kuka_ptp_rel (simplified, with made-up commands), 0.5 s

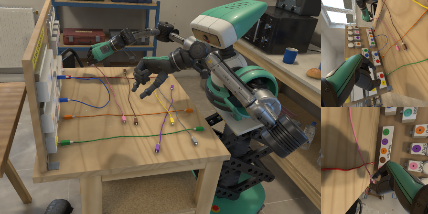R joints 125 61 -94 110 50 -65 2, 671 -277 55, 46 -58 -67, 78 63 -1, 1, tips 15 34 124, 16 57 126, 6 44 64, -10 41 57, -22 41 52. L joints 116 79 -58 119 94 -69 -40, 550 266 179, 66 24 -71, -35 94 0, 18, tips 16 -24 125, 15 -70 125, 6 -43 74, -10 -40 66, -21 -39 60. Torso joints 90. Base. Camera 715 1016 569, -26 -83 -50, -96 25 9

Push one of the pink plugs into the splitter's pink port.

R: PTP_REL {A1 -3.08, A2 3.02, A3 4.07, A4 -11.13, A5 34.97, A6 18.58, A7 -49.26}
R: GRIP(0.0)
R: SET_thumb({thumb_x 0.0, thumb_y 4.1, thumb_z -1.2})
R: SET_index({index_x 0.6, index_y -3.4, index_z -1.4})
R: SET_ring({ring_x -0.9, ring_y 0.8, ring_z -0.6})
